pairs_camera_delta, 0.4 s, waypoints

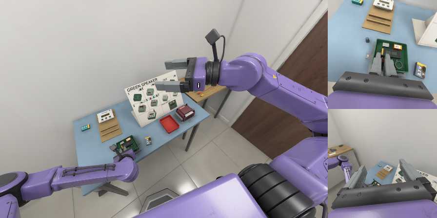R 3 -109 347, -93 -8 35, 27 -80 53, 94. L -234 239 631, -42 -4 91, 83 -41 37, 12. Base. Head -19 48. Camera 697, 0 -67 -74

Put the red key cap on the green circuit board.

R: position x=+0 y=+0 z=+0 | L: position x=+0 y=+4 z=+5 grip=-12
